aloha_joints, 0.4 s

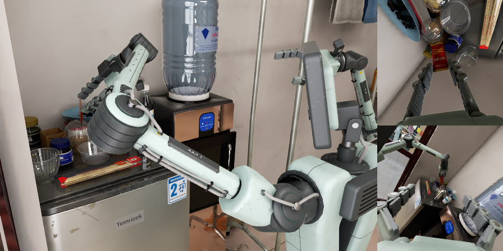R joints 64 59 -1 130 -62 61 -16, 362 -109 304, 35 93 -7, 86 -29 43, 116. L joints 147 51 -122 94 -104 89 -56, 630 413 212, 58 49 -65, -78 14 -60, 40. Torso joints 174. Camera -274 661 467, 78 -52 -35, -55 -83 1
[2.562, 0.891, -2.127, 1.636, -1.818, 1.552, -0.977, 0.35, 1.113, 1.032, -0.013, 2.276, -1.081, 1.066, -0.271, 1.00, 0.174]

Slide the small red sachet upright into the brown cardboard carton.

[2.508, 0.923, -2.099, 1.448, -1.729, 1.401, -1.728, 0.34, 1.114, 1.032, -0.014, 2.275, -1.081, 1.066, -0.271, 1.00, 0.174]
